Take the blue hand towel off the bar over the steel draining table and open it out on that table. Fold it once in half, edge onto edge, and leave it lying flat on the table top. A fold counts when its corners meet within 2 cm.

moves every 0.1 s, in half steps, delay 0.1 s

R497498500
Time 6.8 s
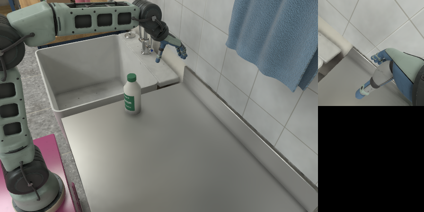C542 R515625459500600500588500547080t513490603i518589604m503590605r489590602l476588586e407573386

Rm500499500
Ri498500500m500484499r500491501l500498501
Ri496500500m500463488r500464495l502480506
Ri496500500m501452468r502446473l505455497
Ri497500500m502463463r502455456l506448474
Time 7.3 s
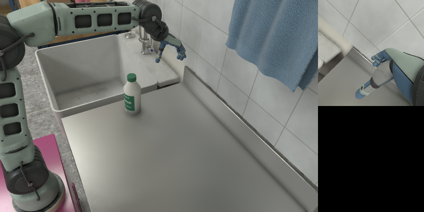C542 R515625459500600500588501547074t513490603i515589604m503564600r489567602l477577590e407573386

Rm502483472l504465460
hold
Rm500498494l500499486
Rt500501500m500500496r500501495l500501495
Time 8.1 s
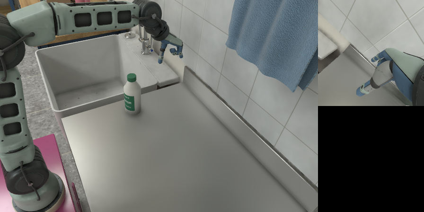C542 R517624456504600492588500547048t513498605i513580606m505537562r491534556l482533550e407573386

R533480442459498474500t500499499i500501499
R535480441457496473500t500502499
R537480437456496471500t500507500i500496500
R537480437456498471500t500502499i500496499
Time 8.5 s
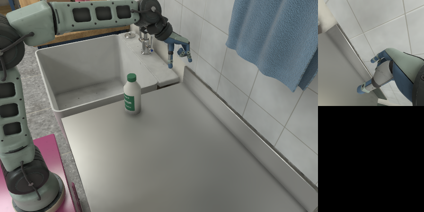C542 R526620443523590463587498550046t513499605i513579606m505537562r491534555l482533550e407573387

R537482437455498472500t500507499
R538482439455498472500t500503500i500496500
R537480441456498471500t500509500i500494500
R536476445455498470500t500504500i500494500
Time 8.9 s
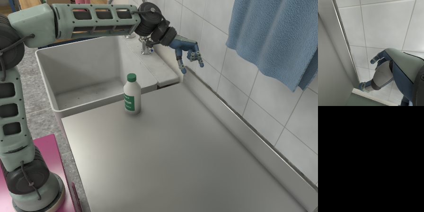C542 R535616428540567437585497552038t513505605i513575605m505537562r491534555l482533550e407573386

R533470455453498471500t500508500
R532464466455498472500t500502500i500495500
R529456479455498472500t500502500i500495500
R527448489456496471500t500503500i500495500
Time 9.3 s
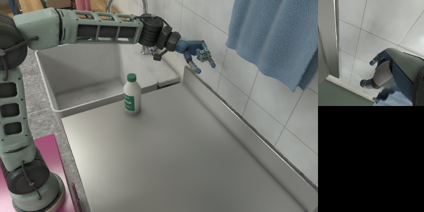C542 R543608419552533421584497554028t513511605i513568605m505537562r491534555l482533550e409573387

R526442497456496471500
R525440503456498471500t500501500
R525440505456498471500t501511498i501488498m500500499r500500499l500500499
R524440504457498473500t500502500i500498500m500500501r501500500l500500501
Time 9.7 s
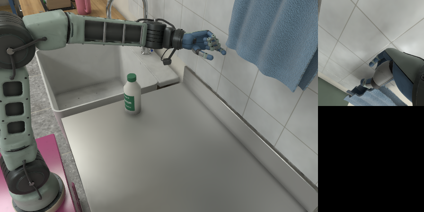C542 R549595419557494418582498557024t513513605i513564605m505537562r491534555l482533550e412574390

R520450502464498478500t501515497i501487497m500500499r500500499l500500499
R514462504473498483500t499497501i499505501m500500501r500500501l500500501
R507474502484500490500
hold
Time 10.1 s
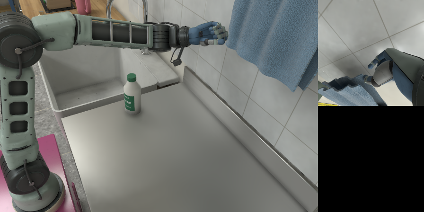C542 R553584420555467423581500559012t513521604i514557604m505537562r492534555l482533550e416575393

hold
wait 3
R496496498
hold
R496496498
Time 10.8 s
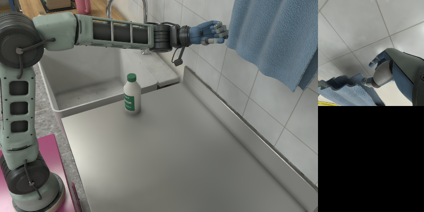C542 R554584420555466424581500558021t512516605i513563605m505537563r492534556l482533550e416575393

hold
hold
R497496497t500501500i499499500
R504490486
R514484476t500503500i500497500
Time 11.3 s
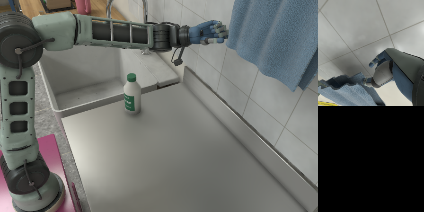C542 R553583419555466424581500558020t512516605i512562605m505537563r492534556l482533550e416575393

R520482468t501508499i501494499m500500499r500500499l500500499
R520482468t500504500i500497500m500500499l501500500
R517482471t500505499i500496499
R514486473t500510498i501490498m500500498r500500498l500501498
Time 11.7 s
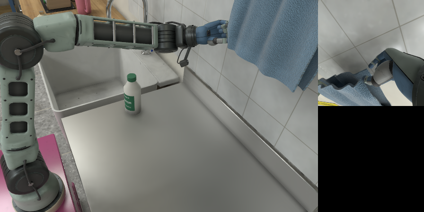C542 R558580413555466424581500558013t513522604i513558605m505537562r492534555l482533550e417575392

R505492481t500504500i500496500m500500501r500500501l499500500
R494494489r500500501l500500501
R492496496t500497501i500503501r500500501l500500501
Rt501507498i501493498m500500499r500500499l501500499
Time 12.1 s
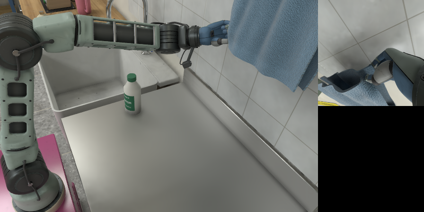C542 R559579410555466424581500558006t513526604i513554605m505536562r492534556l482533550e417575391

R496498501t500500501i500498500m499500500r500501500l501500500
Rt500503501i500498501m499500500r500500501
Rt499501501i499500502m500500501r500500501l500500501
Rt500505500i500497501
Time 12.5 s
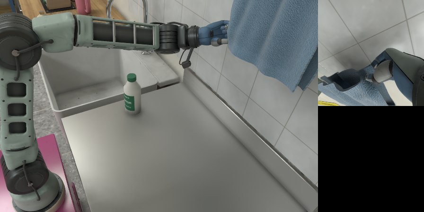C542 R559579410555466424581500558003t513528605i513552605m505536562r492534556l483533550e417575391

Rt500506500i501494500
Rt500505500i501493500
Rt500505500i501493500
Rt500507499i501493498
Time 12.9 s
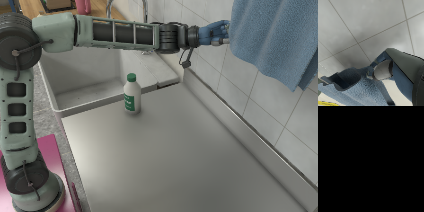C542 R559579410555466424581500558000t513533605i514547606m505536563r492534556l482533550e417575391

Rt500508499i501492498
Ri501495499
Rt501513495i502486495m500500498r500500498l500500499
Rt502524491i504476490m500500497l500500498
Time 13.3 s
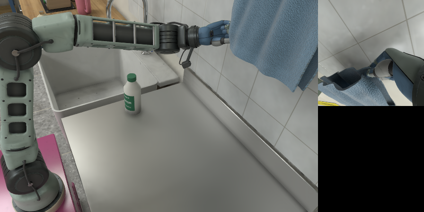C542 R559579410555466424581500558000t513534606i514547607m505536563r492534556l482533550e417575391

Rt502528488i505472486r500500497l501500498
Rm500500497l501500498
Rm500500497r500500498l501500498
Rr500500498
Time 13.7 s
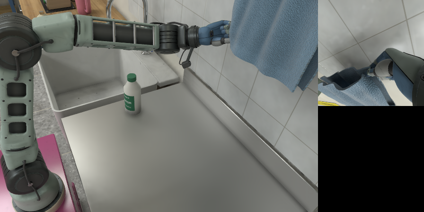C542 R559579410555466424581500558000t513536606i514546606m505537558r492534553l483533548e417575391

Rm500500497r500500498l500500498
Rr500500498l500500498
Rm500500497r500500498
Rr500500498l500500498
R487504493501498504500m500500498r500500498
R465520482502498512500m500501498l500501498
R438536468504498520500r500501499
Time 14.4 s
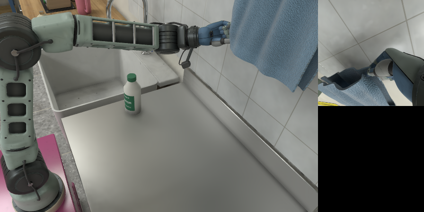C542 R558580409556467424581501559000t513536606i514546606m505537554r492533549l482533544e416575390

R416554457507496531500
R403562450507496538500r499501499l500501499
R397566449509496539500r499501499
R400568450509496539500
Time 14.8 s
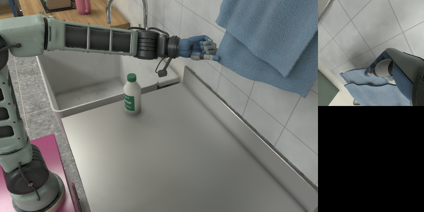C542 R542591401563482424578515561000t513536606i514545606m505538553r492534548l482534543e400572379

R406572450507496538500r500501499
R413578452507498538500r500501499
R421588456509498539500
R428596458509496539500t503527488r500501500
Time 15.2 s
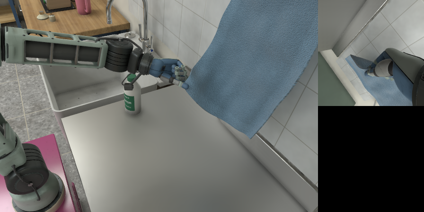C542 R522609390567505426569533564000t513536606i514545606m505538553r492535547l482535543e381573366

R432602460507496538500
R436602462507496538500
R437602463509496539500e483510460
R429600470507498541500e485512453
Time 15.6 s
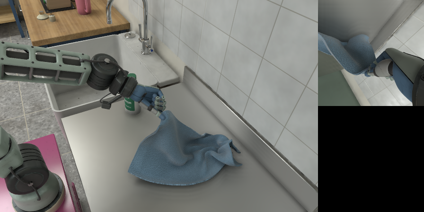C542 R506634381564530429553549569000t513536605i514545606m505538553r492536547l482535542e371575356

R417590480507498541500
R403574494507496538500
R389560510509496536500
R381550519507496538500
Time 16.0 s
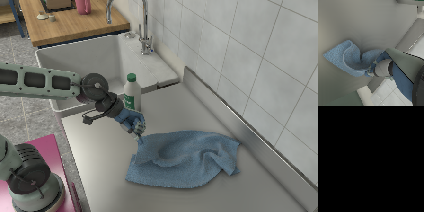C542 R489652377556548433538557573000t513536605i514545606m505538553r492536547l482535542e367578347

R380546523506498536500
R388546527506498533500
R400548532507498531500
R419542543505498525500
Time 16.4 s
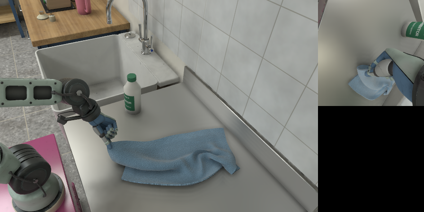C542 R464664382543565437521561576000t512536605i514544606m505538553r492536547l482535542e361584334

R439526562503500513500e523492502
R455512575502500506500
R463506579
R466502576
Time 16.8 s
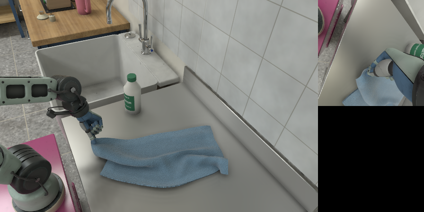C542 R450670394536570439513561578000t512536605i514544606m505538553r492536547l482535542e365583334

R470502568
R478502549
R490500523
hold
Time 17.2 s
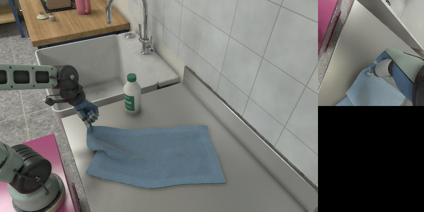C542 R444671408536570439513561578000t512536605i514544606m505538553r492536547l482535542e369579341

hold
hold
hold
hold
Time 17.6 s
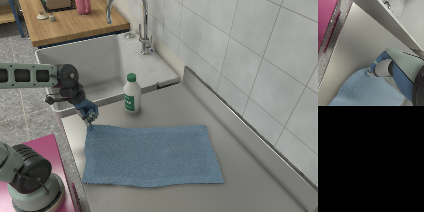C542 R444671409535571439513561578000t512536605i514544606m505538553r492536547l482535542e370579341

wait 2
Rt503524490i505477489l500500501
Rt501510495i502489495m500500502r500500502l501499502
Rt501492499i500506499m500499506r500497504l500499504
Rt500485499i499514500m500499508r500498507l501498506
Rt501485498i499515499l500499505
Ri499511500m500500504r500500504
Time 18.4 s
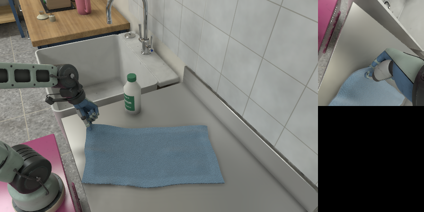C542 R444671409535571439513561578000t512530605i514549605m505537558r492534551l482533546e370579341

Rt500496500i499503500
Rr500500501l500500501
R495490507t500499501i500501500r500500501
R488470520
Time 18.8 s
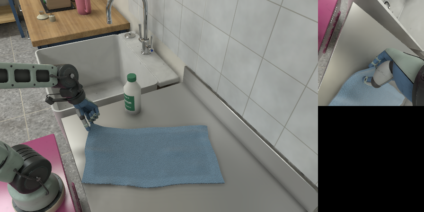C542 R444671409535571439513561578015t513520604i512559605m505537562r492534555l482533549e370579341

R485458525503512497500t500497500i500502500
R491460520514536491500t500498500
R498470510520554486500i500501500
R504482499523564484500
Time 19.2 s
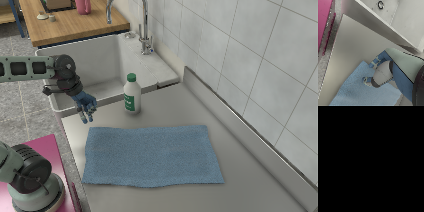C542 R442664413530573438524557579018t512518605i513560605m505537562r492534556l482533550e368579342

R508492494525568483500
R508494491526568481500
R507492489525568480500
R507492489523568481500
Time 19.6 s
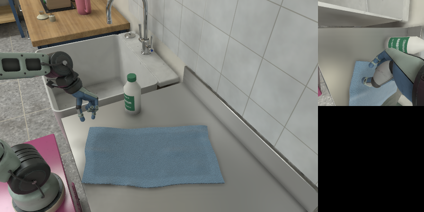C542 R443662412510581442566538565018t512518605i513561605m505537562r492534556l482533550e358581346

R507496492525566483500
R505500493525566483500
R502504493525568483500
R501506494526568481500e470506540
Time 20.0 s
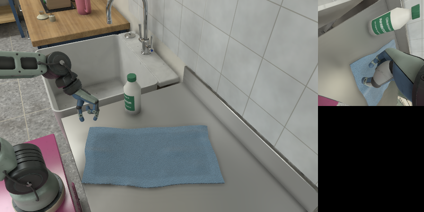C542 R444662411496590457594518529018t512518605i513561605m505537562r492534556l482533550e349582354

R499508496526568481500
R499508496525568483500
R499508496525568483500
R499510496525566483500
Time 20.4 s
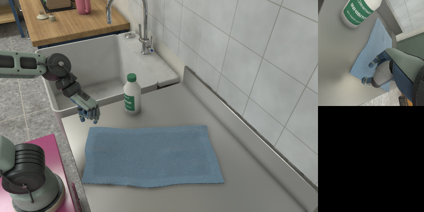C542 R444664411492597478598504480018t512518605i513561605m505537562r492534556l482533550e343583364

R497508497523562484500
R497506497518550488500
R499504498512534490500
R499502498506516495500
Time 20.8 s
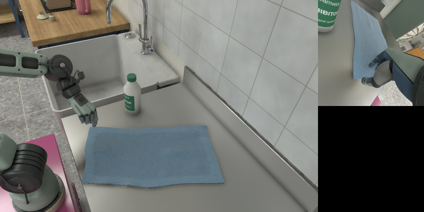C542 R444666411498600497580500440018t512518605i513561605m505537562r492534556l482533550e339585373

hold
hold
hold
R505512496500508500500
R512524493500514500500
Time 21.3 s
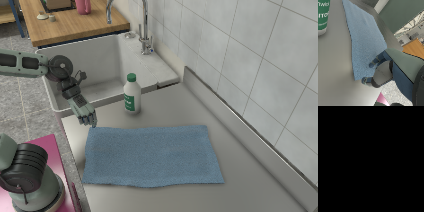C542 R444666411500600500575500434018t512518605i513561605m505537562r492534556l482533550e338585375

R512528493500514500500
R511526494500512500500
R505524496
R502522499500504500500
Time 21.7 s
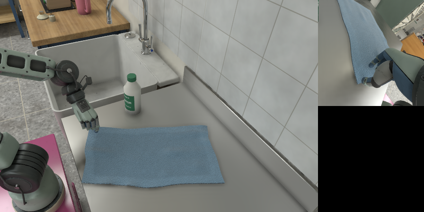C542 R447672409500600500568500427018t512518605i513561605m505537562r492534556l482533550e344582381

R497512500
hold
hold
R500498500
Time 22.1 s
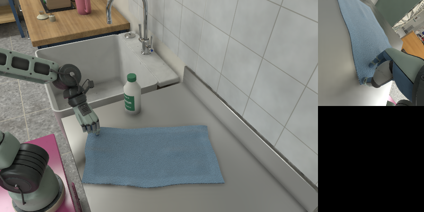C542 R446675409500600500567500426018t512518605i513561605m505537562r492534556l482533550e345582381

hold
R500500500
R499502498
R499504498
hold
R500504500
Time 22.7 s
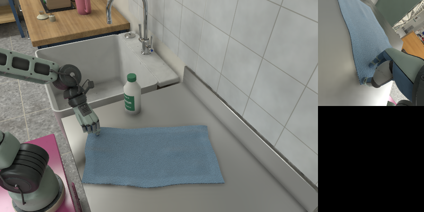C542 R446675409500600500567500426018t512518605i513561605m505537562r492534556l482533550e345581381

Rt500505500i500497500
R497502500t500506500i500496500
R497502500
Ri500496500
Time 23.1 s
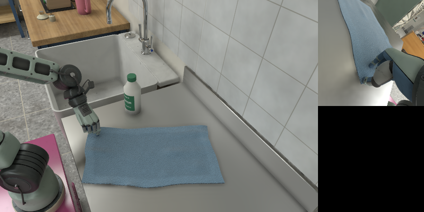C542 R447675409500600500567500426015t512520605i513559605m505537562r492534556l482533550e346581382

Rt501504499i501496499
Rt501513496i501488497m500500498r500500498l501500498
Rt502520493i503481494m500500497
Rt502519493i503482494r500500497
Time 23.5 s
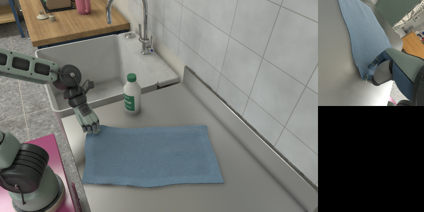C542 R446675409500600500567500426002t513529603i513552604m505537561r492534555l482533549e346581382

R499502498i502487495m500500497l501500498
Rt501511496i501490496r500500498
R500502500t500507498i500493498m500500497r500500498l500500498
Rt500504499i500496499r500500498l500500498
Rt500502500i500498500m500500497r500500498
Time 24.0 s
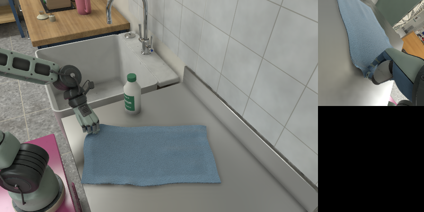C542 R447676409500600500567500426000t513533602i514548603m505537557r492534552l483533547e346581382

Rt500500501i500500501r500500498l500501498
Rt500502500i500499500r500501499l500501499
Rt501509497i501492497
Rt502517493i503484493r500501499l500501499
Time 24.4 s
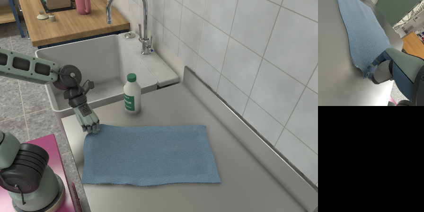C542 R447676409500600500567500426000t513533603i514548604m505537555r492535549l482534544e346581382

Rm500501499
Rr500501498
Rt502516493m500501499l500501499
Rm500500499
Ri503484493r499501499
hold
Ri500483493
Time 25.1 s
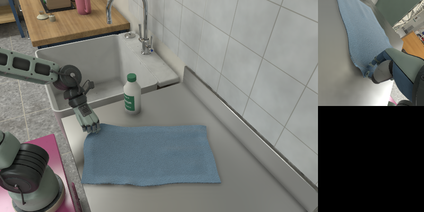C542 R447676409500600500567500426000t516534603i520547604m505538553r492536547l482535543e346581382

Ri494487494
Rt500516493i492489495
Rt501517493i494488494
Ri499485493
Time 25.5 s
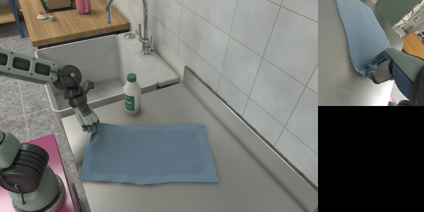C542 R447676409500600500567500426000t510534602i516546604m505538553r491536547l482535543e346581382

Rt506517493
R497502497
R508486478500492500500i503483492
R523466456500482500500
R542450438500476500500
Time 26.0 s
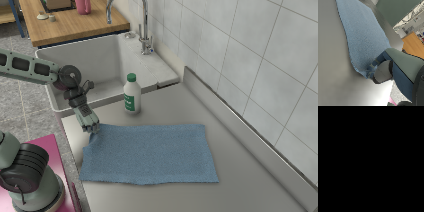C542 R447675407500600500569500428000t508534602i514547604m505538553r491536547l482535543e345582381

R557442431499472498500
R578446434499474498500
R596456443499478498500
R604464454500482500500
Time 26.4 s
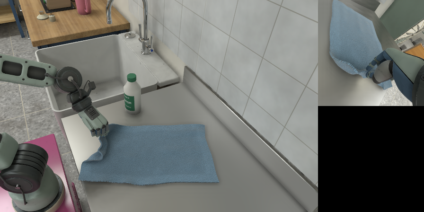C542 R462663392500600500583500444000t510534602i516547604m505538553r491536547l482535543e348580375

R605466459500484500500
R608468459499484498500
R608468459499484498500
R608466464500482497500
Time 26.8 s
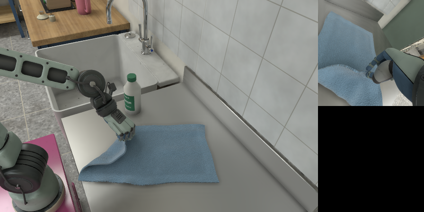C542 R483657385499600500588501453000t510534602i516547604m505538553r491536547l482535543e362576375

R608464472500480497500
R610460486499474498500
R607458498499468498500
R609454507500466497500
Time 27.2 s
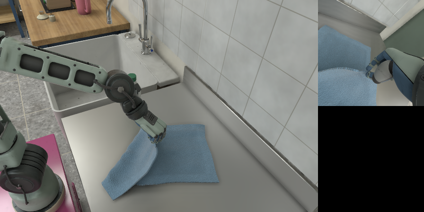C542 R506649379499600500595501468000t510534602i516547604m505538553r491536547l482535543e382572374

R608454510502464499500
R604462524500460500500
R594476543499456498500
R561502569499454498500
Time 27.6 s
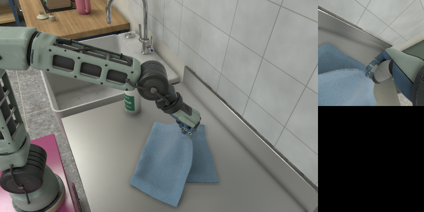C542 R533640383499600500600501498000t511534603i516547604m505538553r491536547l482535543e407573377

R522532590500456497500
R500548595502460499500
R498556584500468500500
R503556564500476500500
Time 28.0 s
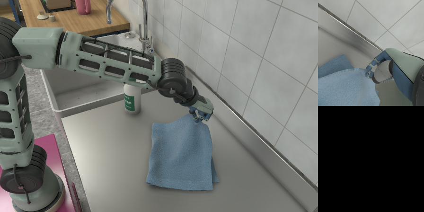C542 R538646399500600500597500526000t511534603i516547604m505538553r491536547l482535543e413574379

R505558545502484499500
R508558529502492499500
R510560525500494500500
R510556522500494500500
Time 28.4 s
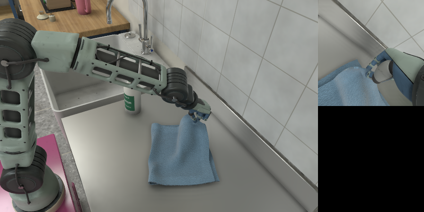C542 R540658409500600500592500538000t511534603i516547604m505538553r491536547l482535543e421575381

R511550520
R506530511502498499500
R501512504
hold
